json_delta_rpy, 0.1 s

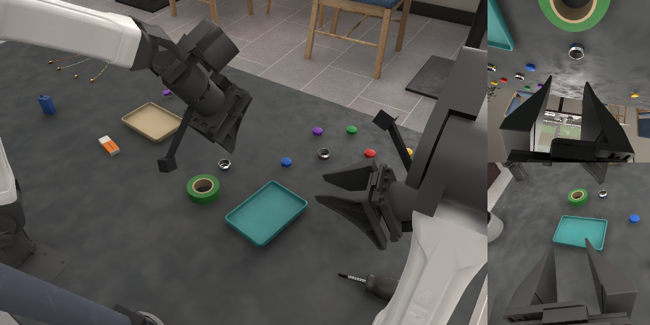R 303 -163 122, -8 88 -47, 100 7 -3, 45. L 385 66 71, 52 -20 -83, 32 95 -3, 46. Camera -143 -254 580, 66 34 -67, 43 -90 -4

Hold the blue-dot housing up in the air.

{"left": {"position": {"x": 0.6, "y": 0.5, "z": -9.1}, "rotation": {"roll": 0.3, "pitch": 0.0, "yaw": -0.1}}}
